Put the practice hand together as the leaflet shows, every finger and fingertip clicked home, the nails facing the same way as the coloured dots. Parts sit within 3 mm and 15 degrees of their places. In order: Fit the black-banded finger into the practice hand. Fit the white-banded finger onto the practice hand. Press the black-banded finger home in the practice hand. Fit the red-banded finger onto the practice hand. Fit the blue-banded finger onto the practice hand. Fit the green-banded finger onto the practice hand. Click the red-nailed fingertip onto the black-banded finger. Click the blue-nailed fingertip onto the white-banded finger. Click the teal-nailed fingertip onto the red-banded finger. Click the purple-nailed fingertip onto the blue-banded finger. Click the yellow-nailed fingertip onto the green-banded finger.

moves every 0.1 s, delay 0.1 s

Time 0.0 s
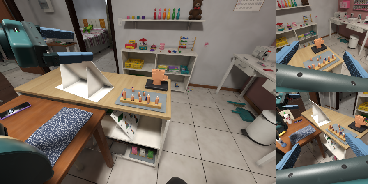C536 R556518282433534566569497572110e634556218 L462516328568518571565530430110e390573290

hold
R500498500 L500498500
R500493500e500493500 L500492500e500493500
R500485500e500485499 L500485500e501485500
R500478500e500478500 L500478500e500479500
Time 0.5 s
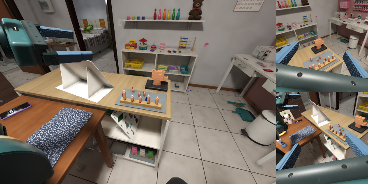C536 R556518282433534566569497572110e634556218 L462516328568518571565530430110e389574290

R500474500e501474502 L500474500e498473500
R500472500e501473502 L500472500e497470500
R500474500e500474501 L500474500e498473500
R500477500e500477500 L500478500e500478500
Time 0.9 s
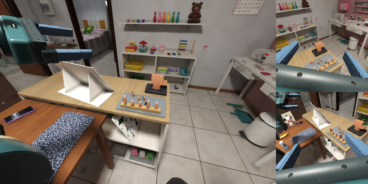C536 R556516282433534566569497572110e634554219 L462514328568518571565530430110e388571290

R500479500e500479500 L500479500e501480500
R500479500e500479500 L500479500e501479500
R500477500e500477500 L500477500e500477500
R500477500e500477500 L500477500e500477500
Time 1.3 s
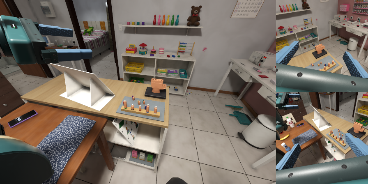C536 R556516282433534566569497572110e634556219 L462515328568518571565530430110e389572290

R500478500e500478499 L500478500e501479500
R500482500e499481498 L500482500e503484500
R500488500e499487497 L500488500e504490500
hold
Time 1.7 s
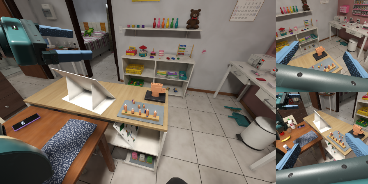C536 R556517282433534566570497572110e634556219 L462516328568518571565530430110e389573290

hold
hold
L500499500
hold
hold
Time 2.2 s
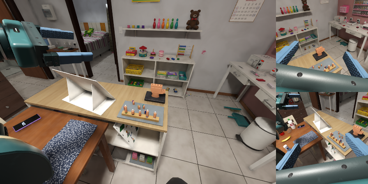C536 R556518282433534566569497572110e634556218 L462516328568518571565530430110e390573290

B502496498
B506490494
B510484490
B514478487
B517473484
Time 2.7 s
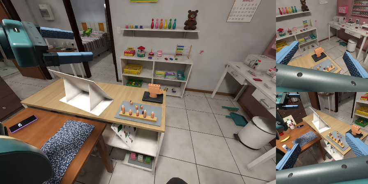C536 R556518282433534566570497572110e634556218 L462516328568518571565530430110e390573291

B519469482
B521467480
B523464478
B523462477
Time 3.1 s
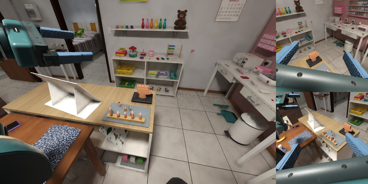C536 R556518282433534566570497572110e636556218 L462516328568518571565530430110e393573292

B523462477
B522463478
B522465479
B520468481
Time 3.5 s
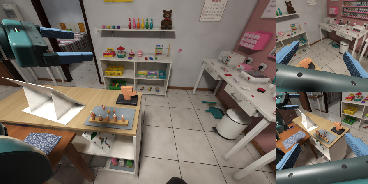C536 R556518282433534566570497572110e634556218 L462516328568518571565530430110e389573291

B518472484
B514477486
B511482489
B507488492
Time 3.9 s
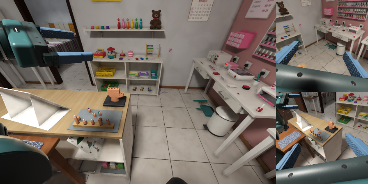C536 R556518282433534566569497572110e634556218 L462516328568518571565530430110e389573290

B504494497
hold
B502499502
B503497503
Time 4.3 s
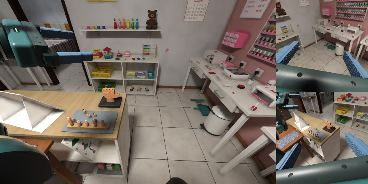C536 R556518282433534566569497572110e634556218 L462516328568518571565530430110e389573290

B505495505
B506494506
B507493508
B508491509
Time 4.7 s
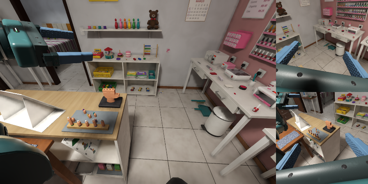C536 R556518282433534566570497572110e634556218 L462516328568518571565530430110e390573291

B510489511
B511488512
B513487514
B514486516
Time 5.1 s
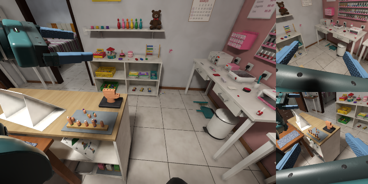C536 R556518282433534566570497572110e634556218 L462516328568518571565530430110e390573291

B515485517
B516483518
B518482520
B520480521
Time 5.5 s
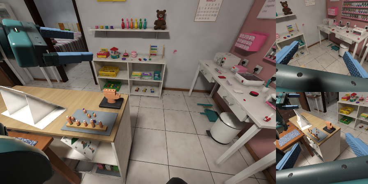C536 R556518282433534566569497572110e634556218 L462516328568518571565530430110e390573291

B521479523
B522478524
B523477525
B524476526
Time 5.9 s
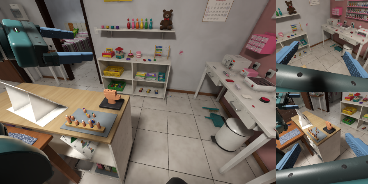C536 R556518282433534566569497572110e634556218 L462516328568518571565530430110e390573290

B525475528
B526474529
B528472530
B529471532
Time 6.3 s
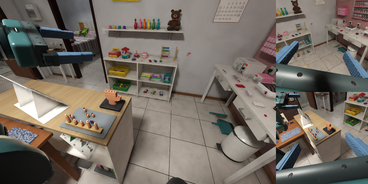C536 R556518282433534566569497572110e634556218 L462516328568518571565530430110e390573291

B530470533
B531470534
B532469535
B533468536
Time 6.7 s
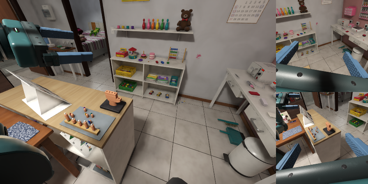C536 R556518282433534566569497572110e636556221 L462516328568518571565530430110e391573290

B534466537
B535465538
B535465538
B536465539
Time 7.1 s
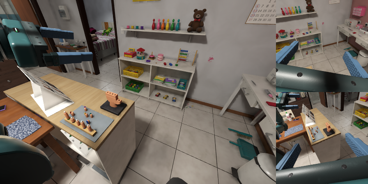C536 R556518282433534566569497572110e634556218 L462516328568518571565530430110e390573291

B537464541
B538463542
B539462542
B540462542
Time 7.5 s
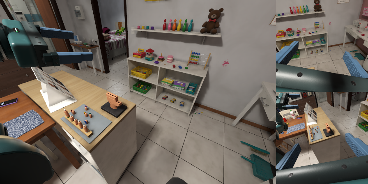C536 R556518282433534566569497572110e634556218 L462516328568518571565530430110e390573290

B540461542
B540461543
B541460545
B541460545
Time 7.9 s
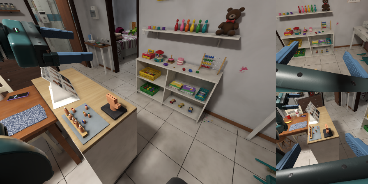C536 R556518282433534566569497572110e634556218 L462516328568518571565530430110e390573291

B542460545
B542460545
B542459546
B542458546
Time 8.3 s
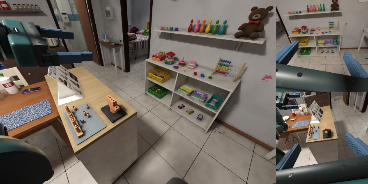C536 R556518282433534566569497572110e634556218 L462516328568518571565530430110e390573291

B542459546
B543459546
B543459547
R500500501 B543458546
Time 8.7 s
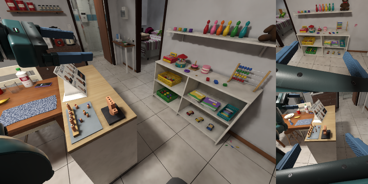C536 R556518282433534566569497572110e634556218 L462516328568518571565530430110e390573291

B543458547
B543458546
B543459546
B543459546
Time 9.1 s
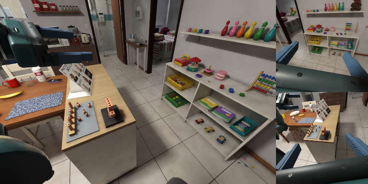C536 R556518282433534566569497572110e634556218 L462516328568518571565530430110e389573291

B543459546
B542459546
B542459546
B541460545
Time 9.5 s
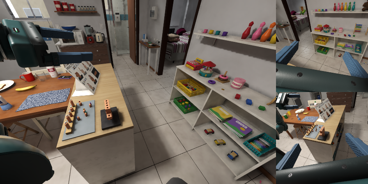C536 R556518282433534566569497572110e634556218 L462516328568518571565530430110e390573291

B541460544
B541460544
B541460544
B540461543
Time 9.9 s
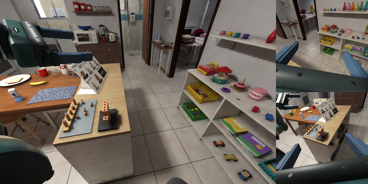C536 R556518282433534566569497572110e634556218 L462516328568518571565530430110e390573291

B539462542
B538463542
B537464541
B537464540
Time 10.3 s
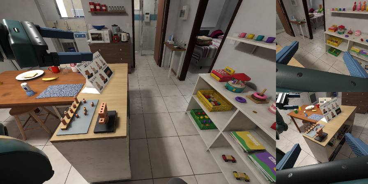C536 R556518282433534566569497572110e634556218 L462516328568518571565530430110e390573290

B537464539
B536465539
B534466538
B534467537
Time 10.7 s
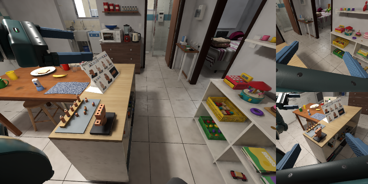C536 R556518282433534566569497572110e633556218 L462516328568518571565530430110e389573290

B533468535
B532469534
B530469534
B530470533
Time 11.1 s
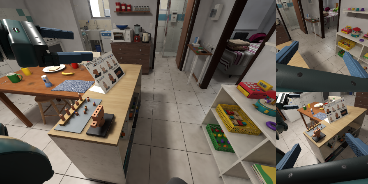C536 R556518282433534566569497572110e634556218 L462516328568518571565530430110e389573290

B529471532
B528473530
B526474529
B525475528
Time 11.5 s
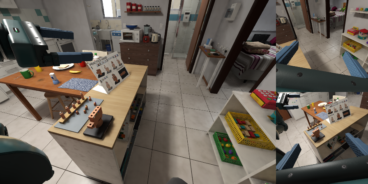C536 R556518282433534566569497572110e634556218 L462516328568518571565530430110e390573290

B524475527
B523476525
B522478523
B521480523
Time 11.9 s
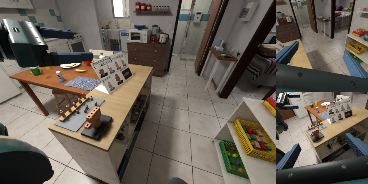C536 R556518282433534566569497572110e634556218 L462516328568518571565530430110e389573290

B519481522
B517482520
B516483518
B515484516
